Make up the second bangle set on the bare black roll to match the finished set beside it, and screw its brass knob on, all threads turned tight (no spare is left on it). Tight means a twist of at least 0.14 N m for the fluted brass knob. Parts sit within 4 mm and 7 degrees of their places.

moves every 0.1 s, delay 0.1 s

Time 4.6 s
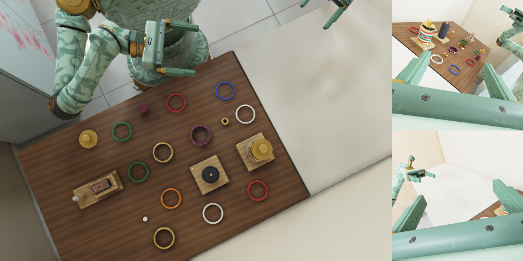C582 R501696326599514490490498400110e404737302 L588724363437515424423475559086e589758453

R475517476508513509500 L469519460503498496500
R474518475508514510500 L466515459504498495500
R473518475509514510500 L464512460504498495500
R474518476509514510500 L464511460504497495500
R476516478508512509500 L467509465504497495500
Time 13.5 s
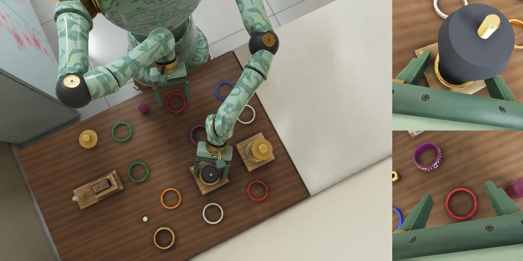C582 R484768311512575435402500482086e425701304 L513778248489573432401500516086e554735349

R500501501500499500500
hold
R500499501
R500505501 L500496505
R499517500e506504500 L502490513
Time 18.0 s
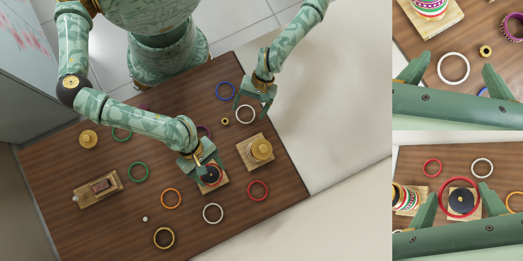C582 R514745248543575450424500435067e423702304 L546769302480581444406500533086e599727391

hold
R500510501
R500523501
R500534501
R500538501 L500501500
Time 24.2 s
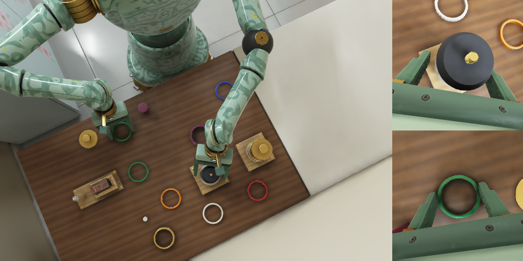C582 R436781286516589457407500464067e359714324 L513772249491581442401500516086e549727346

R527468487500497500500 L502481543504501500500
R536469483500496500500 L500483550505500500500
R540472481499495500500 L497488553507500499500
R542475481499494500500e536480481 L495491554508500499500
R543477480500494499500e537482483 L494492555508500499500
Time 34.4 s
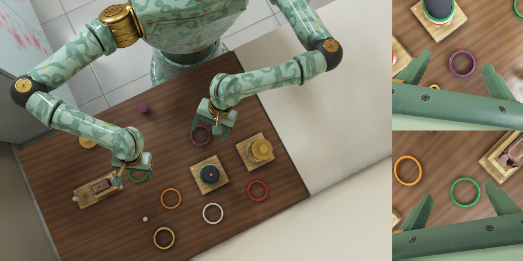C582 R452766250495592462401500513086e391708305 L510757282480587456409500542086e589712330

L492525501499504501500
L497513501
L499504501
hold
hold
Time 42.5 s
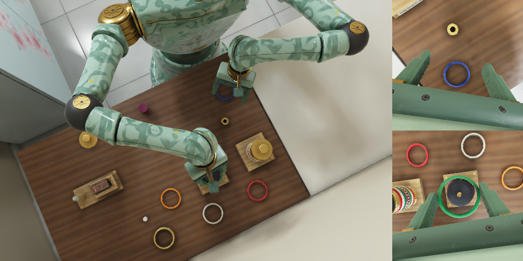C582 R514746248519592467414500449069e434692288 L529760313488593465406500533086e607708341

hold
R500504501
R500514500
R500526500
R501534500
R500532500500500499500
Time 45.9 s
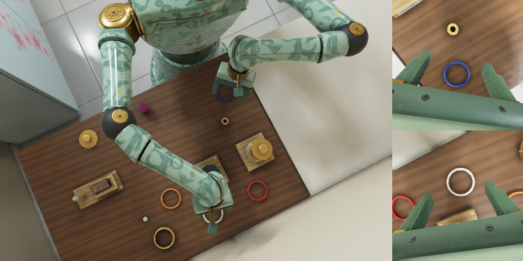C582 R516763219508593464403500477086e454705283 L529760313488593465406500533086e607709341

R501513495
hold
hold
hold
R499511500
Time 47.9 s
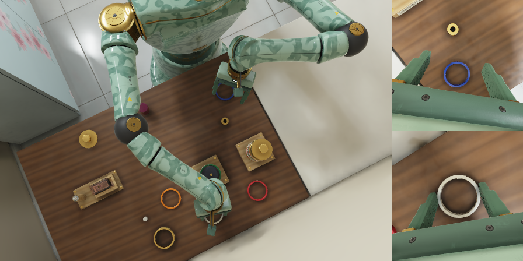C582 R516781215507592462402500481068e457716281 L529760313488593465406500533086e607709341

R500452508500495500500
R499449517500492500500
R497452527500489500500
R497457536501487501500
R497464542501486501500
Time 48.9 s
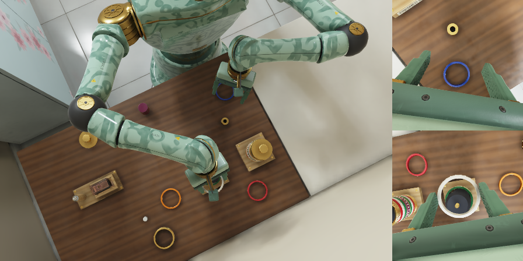C582 R514745244520592466413500451068e435692288 L529760314488593465406500533086e607709341

R500501505501499500500
hold
hold
R500509501
R500519501
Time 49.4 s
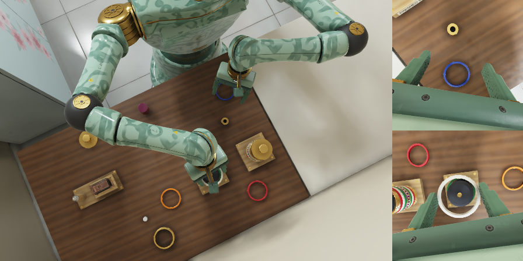C582 R514746248520592467414500449068e434692288 L529760313488593465406500533086e607709341

R499528501
R499531501
R500526500
R500518500
R500510501
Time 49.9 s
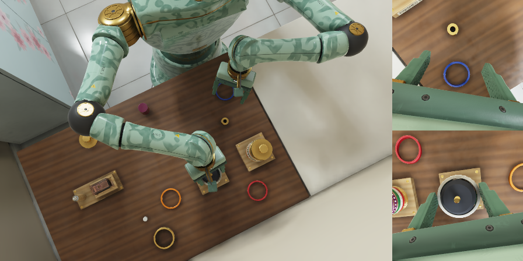C582 R514759248520592467414500449068e434698285 L529760313488593465406500533086e607709341

R500505501500500500518
hold
hold
hold
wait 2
R497490504
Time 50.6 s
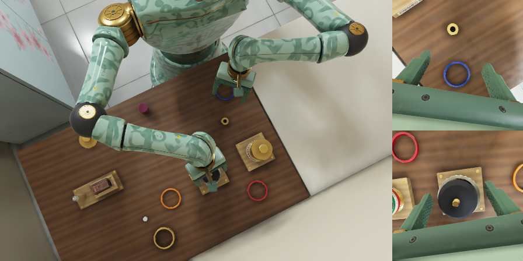C582 R514762248520592467414500449086e434700285 L529760313488593465406500533086e607709341

R496481506499499500500
R501477500499495499500
R509479490499490499500
R521488478499486499500
R533499471499483499500
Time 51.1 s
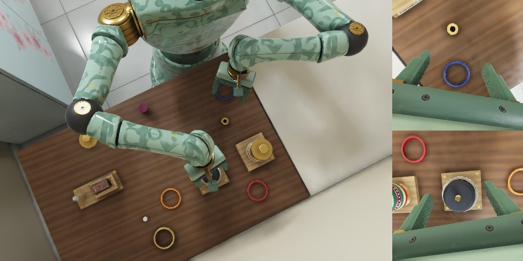C582 R515754247523592468418500442086e433697286 L529760314488593465406500533086e607709341

R541507471498482498500
R546512477498482498500
R548516485498482498500
R550519492498481498500
R548522499497482498500
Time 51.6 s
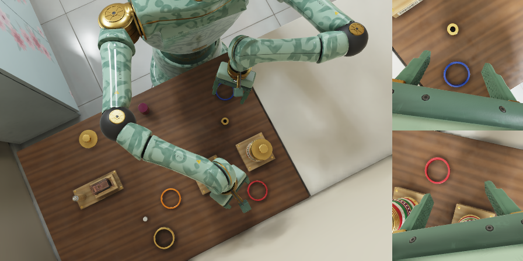C582 R536758234535591476441501419086e454706283 L529760313488593465406500533086e607709341

R543523504497483497500
R531521506498486498500
R518518506499491499500
R508510504499496499500
hold
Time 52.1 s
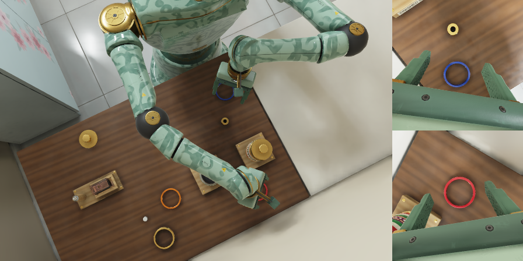C582 R555769235543589485466500406086e473717285 L529760313488593465406500533086e607709341

R500499500
hold
hold
R500511500
R500523500500499500500
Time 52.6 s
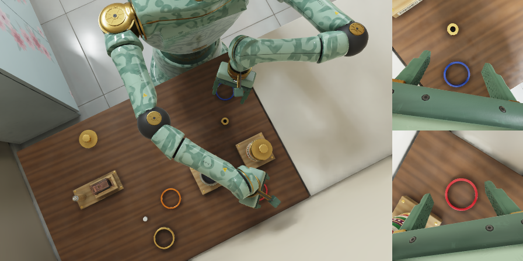C582 R556770235544589485467500406086e473717285 L529760313488593465406500533086e607709341

R501527500
R501522500
R500514500
R500508501
hold
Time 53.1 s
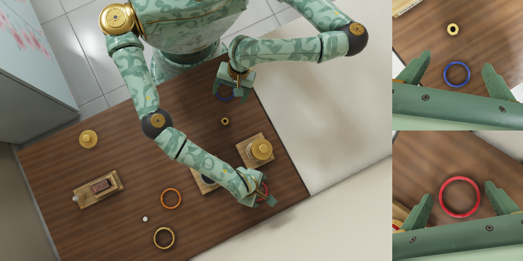C582 R556782235544589485467500405086e474724285 L529760313488593465406500533086e607709341

hold
R499499500
R499499500500500500469
hold
hold
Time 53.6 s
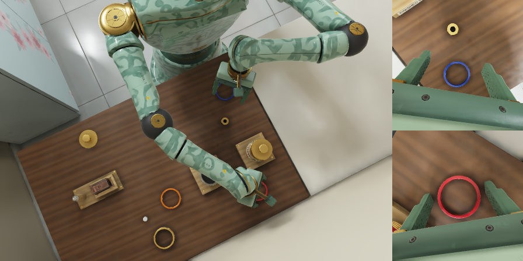C582 R556783235544589485467500405077e474725285 L529760313488593465406500533086e607709341

hold
R499494501500501500500
R496486502500503499500
R490476503500507499500
R482466505500511500500
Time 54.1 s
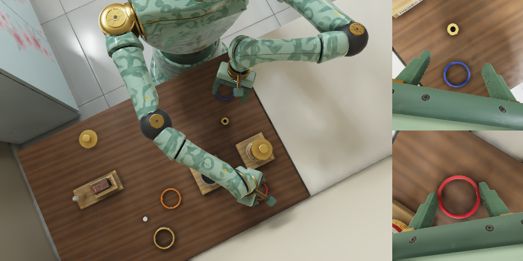C582 R556780235544589484465500406068e472723285 L529760313488593465406500533086e607709341

R476459507500515500500
R473458508500516500500
R471459509501517500500
R468460510501517501500
R464464511501517501500
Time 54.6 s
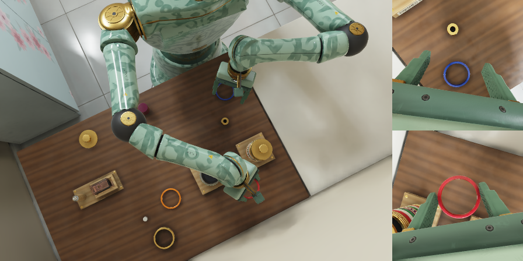C582 R543760238539588472442500419068e456707283 L529760313488593465406500533086e607709341

R460469512501517501500e467471508
R457477513501516500500e465475509 Le500500500
R456485514501516500500
R461494513501514501500
R471500510500510501500
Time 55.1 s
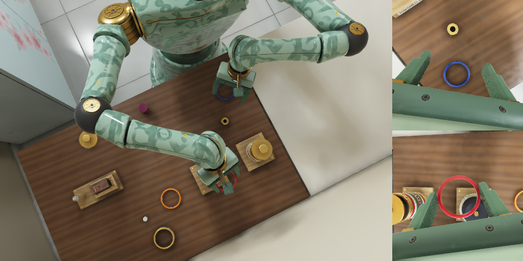C582 R522745245529588463420501440068e437693287 L529760314488593465406500533086e607709341

R482502507500506501500
hold
hold
hold
R499508500
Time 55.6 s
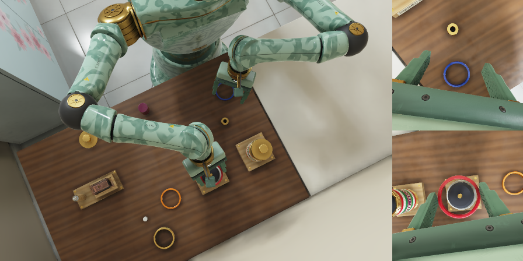C582 R514745248524588460414500449068e431691288 L529760314488593465406500533086e607709341

R499517500
R500525500
R500527501
R500522501
R500515501
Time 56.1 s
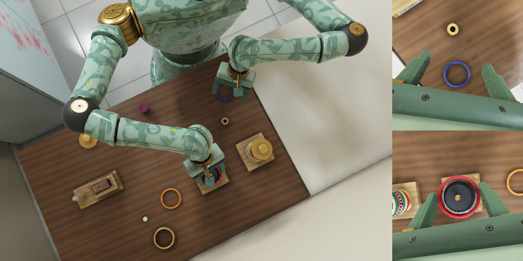C582 R514755248524589460414500449068e431696287 L529760313488593465406500533086e607709341

R500509501
R500505501500500500518
hold
hold
hold
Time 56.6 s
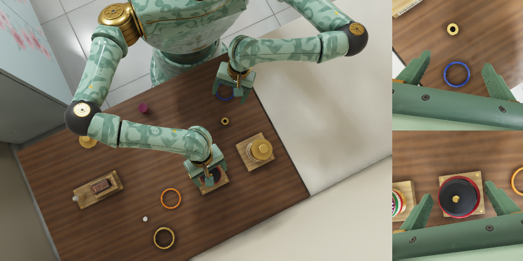C582 R514760248524589460414500449086e431699286 L529760313488593465406500533086e607709341

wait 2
R497490504
R494481507
R492473503500502500500
R490472494501503500500
R488480477501504500500
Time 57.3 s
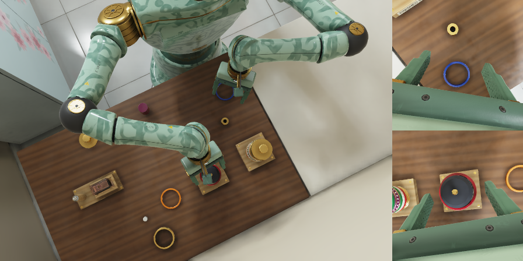C582 R512753249523588460414500450086e429695287 L529760314488593465406500533086e607709341

R485490461500506500500
R483500453500507500500
R481506452500507500500
R479510453499508500500
R476513455499508500500
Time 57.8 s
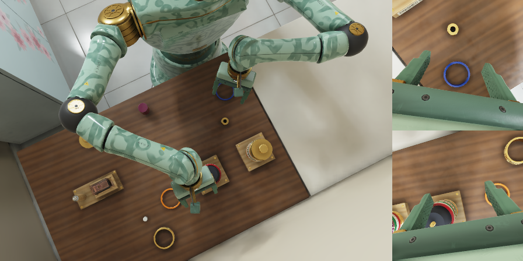C582 R503749230519589459409501459086e429697287 L529760313488593465406500533086e607709341

R473516457499508500500
R471517459499508500500
R469518461499508500500
R468520464499508500500
R467522469499507500500
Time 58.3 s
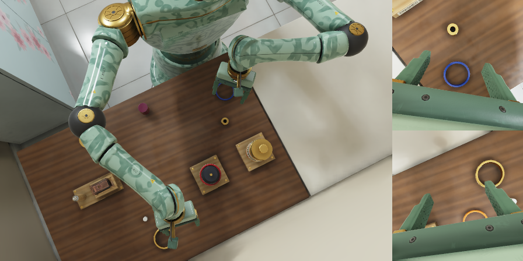C582 R489758207513589457404501473086e432705284 L529760313488593465406500533086e607709341

R467523474499505501500
R475521483499504501500
R485517491
R493509496499501500500
hold
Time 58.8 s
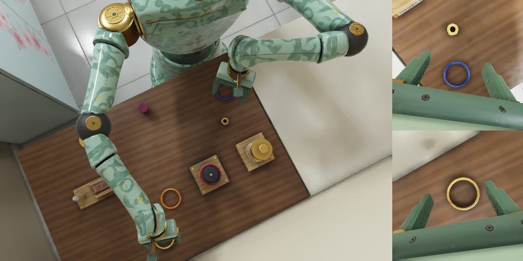C582 R475769195509589455402500481086e433713282 L529760313488593465406500533086e607709341

hold
hold
R500511501
R500523501
R500527501
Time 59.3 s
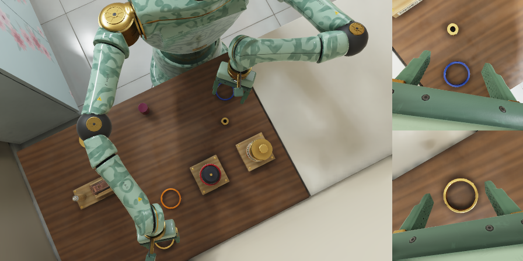C582 R474774195509589455402500481086e433715282 L529760314488593465406500533086e607709341

R500524501
R500516501
R500507500
R500502500
R500500501
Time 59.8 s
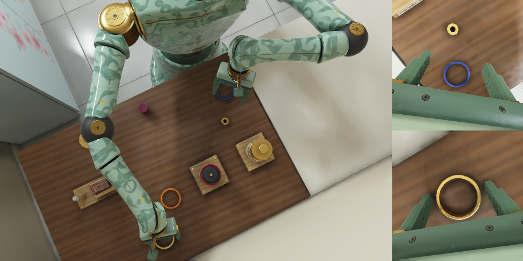C582 R474783195509589455402500481086e433721281 L529760313488593465406500533086e607709341

hold
R500499501500500500469
hold
hold
hold
R499495501e500494500
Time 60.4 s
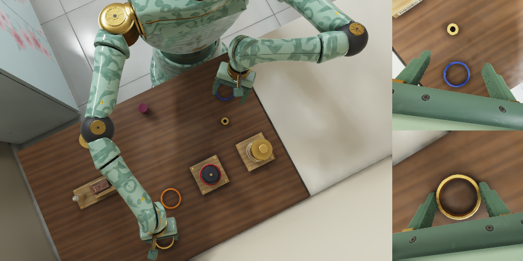C582 R474783195509589455402500481069e433721281 L529760313488593465406500533086e607709341

R499488503
R503479511500499500500
R508471521500497500500
R515467530500495500500
R522466536501493500500
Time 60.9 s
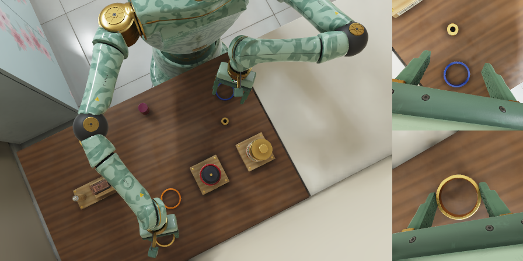C582 R475775199510588454402500479069e429714283 L529760313488593465406500533086e607709341

R527467539501492500500
R529469540501492500500
R531471541501491500500
R532472541501491500500
R533473541500491500500
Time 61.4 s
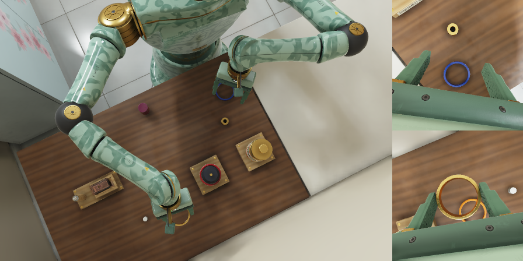C582 R490758219516589456406500466069e423703286 L529760313488593465406500533086e607709341

R534475542500491500500
R534477542501492500500e511481504
R534480541501493500500e515480504
R530487535500494500500e514487502
R521498525
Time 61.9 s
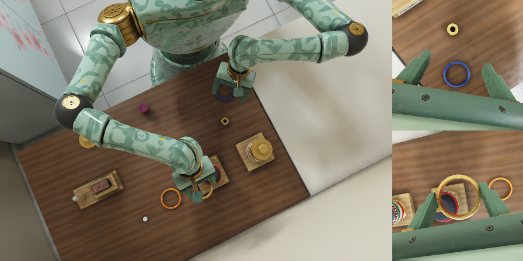C582 R508746241522589459412500452069e428693289 L529760314488593465406500533086e607709341

R511503514501498500500
R504502506
R501500502
hold
hold
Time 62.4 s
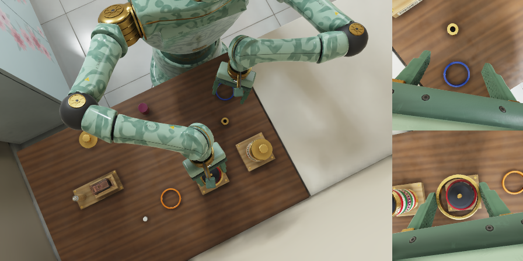C582 R514746248524589461414500449069e431692288 L529760313488593465406500533086e607709341

R500511501
R500523501
R500527500499500500500
R500524500
R500516501
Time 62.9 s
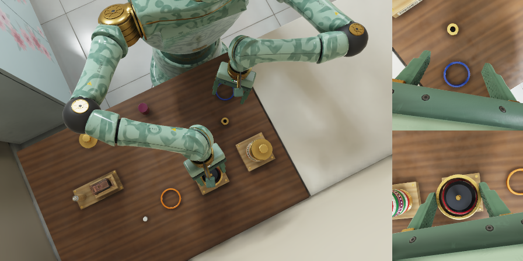C582 R514755248523589460414500449069e431695287 L529760313488593465406500533086e607709341

R500508501500500499517
R499503501
R499500501500500500500
hold
hold
hold
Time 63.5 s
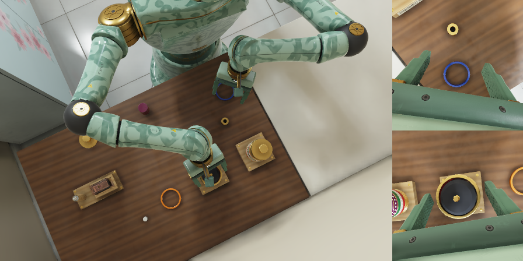C582 R514759248524589460414500449086e431698286 L529760313488593465406500533086e607709341

R496493508
R489487516
R475485521502503500500
R461488523504505501500
R452493522505507501500
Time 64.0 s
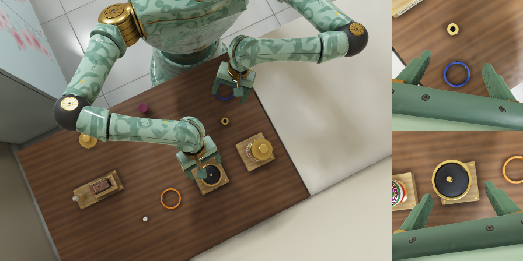C582 R506754255523589461413501451086e425696288 L529760314488593465406500533086e607709341

R447498520506509502470e458500519
R445501517507510502500e458502522
R444503516508510502500
R444505515509511502500
R444505515509512502500
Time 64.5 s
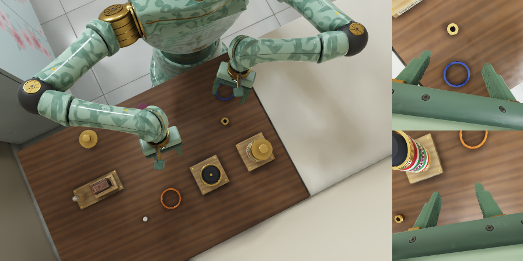C582 R478754265515594468406504467056e402697299 L529760314488593465406500533086e607709341

R444505515509512502500
R444506514509513503500
R444508513510513503500e470532526
R444508513510512503500
R443509514509512503500
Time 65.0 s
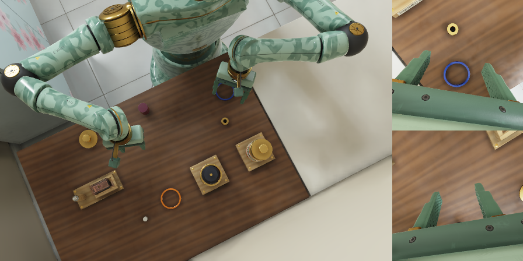C582 R448757272507598482401505489056e383710314 L529760314488593465406500533086e607709341

R444509514508512502500
R445510513508511502500
R445511512508510503500
R447513511507509503500
R451515511506508502500
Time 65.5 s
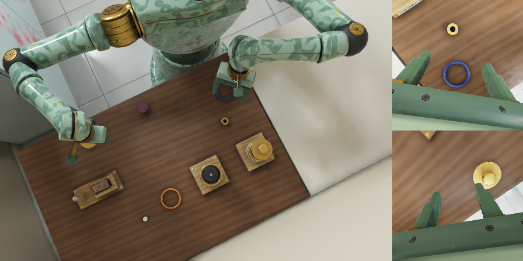C582 R419762279502600495400502509056e373727332 L529760314488593465406500533086e607709341

R464516508504505502500
R477515505502503502500
R489509502
R496502501
hold
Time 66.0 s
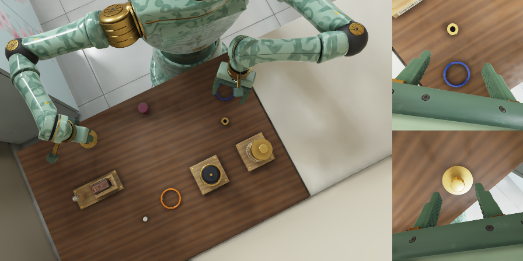C582 R405769282500600500401500516056e370733342 L529760314488593465406500533086e607709341

hold
R501511502
R502523503
R502526502
R501523501
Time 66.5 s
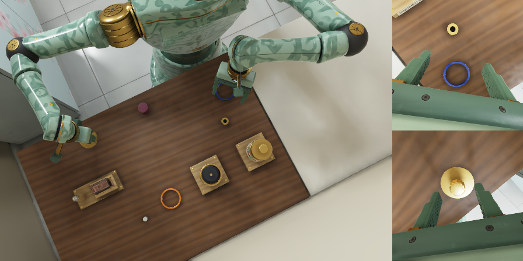C582 R406775282500600500401500516056e370734343 L529760314488593465406500533086e607709341

R500515501
R500508501
hold
hold
R500500500500500500460
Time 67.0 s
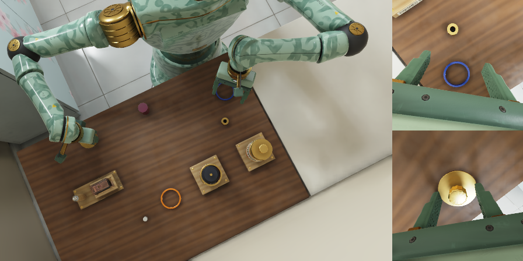C582 R406781282500600500401500516056e370735344 L529760314488593465406500533086e607709341

R500500500500500500460
R500499500500500500470
hold
R500498501
R502490500
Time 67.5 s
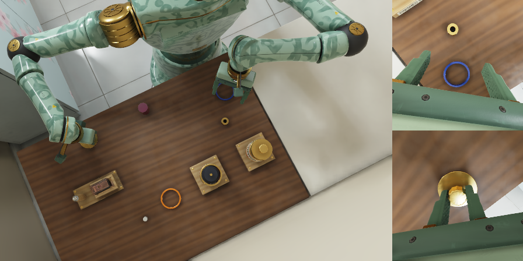C582 R406781282500600500401500516026e370735344 L529760314488593465406500533086e607709341

R507480499500499500500
R520473496500496500500
R534472493501494500500
R544474490501492500500
R548477489500491499500
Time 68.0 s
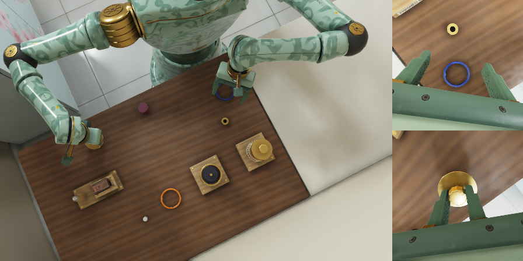C582 R417770280499600501400499510026e371730336 L529760314488593465406500533086e607709341

R550480489499490499500
R550482489499490499500
R551484489500489499500e526467462 Le500500500
R551485489500489499500
R551485489500488499500
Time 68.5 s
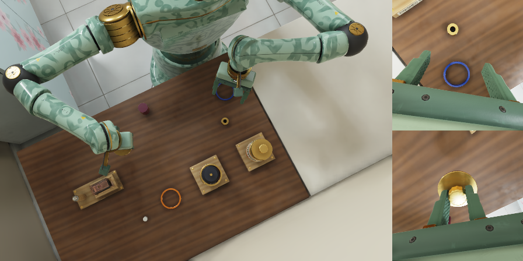C582 R443760273499600500400499490026e382714315 L529760313488593465406500533086e607709341

R552486489500488499500
R552486488499488499500
R552486488499488499500
R552487488500489499500
R552488488500489499500
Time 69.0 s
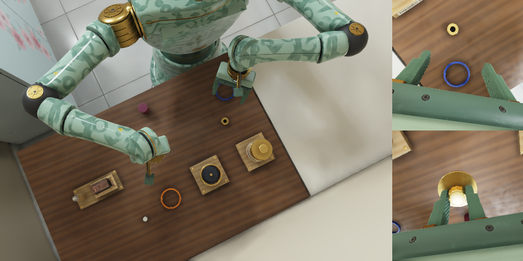C582 R471753267499600501405500469026e403701297 L529760313488593465406500533086e607709341

R552488488499489499500e547485483
R551487488499490499500
R550487489499492499500
R547489489499493500500
R537492490499495500500
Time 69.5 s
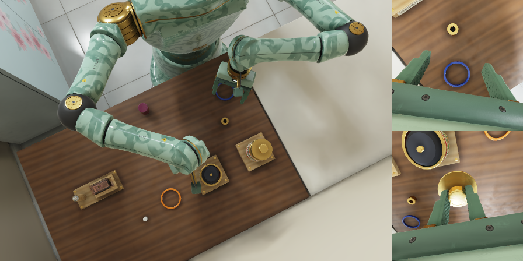C582 R499747261500600501412500452026e429693288 L529760314488593465406500533086e607709341

R525494494499497499500
R512496497
hold
hold
hold
R506500491
